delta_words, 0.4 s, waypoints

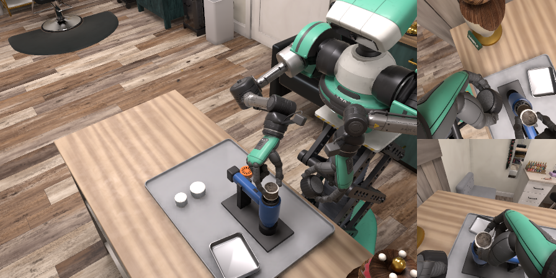R 126 754 643, 24 86 -45, -89 1 -46, 22, tips 14 21 124, 15 71 125, 6 45 63, -10 42 56, -22 41 51. L 235 730 618, -57 76 31, -52 -63 58, 52, tips 16 -13 124, 24 -79 125, 6 -81 125, -10 -43 56, -22 -42 51. Base. Camera 957, -4 66 75, 100 6 0

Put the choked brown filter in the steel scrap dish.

R left 2 up 6 near 30 tipaway 0 close 15t502520495i502481495m500501499r500502499l500501499 L up 1 tipaway 0 close 15t501478496i498511499m500511497r500500500l501501501 B500500500
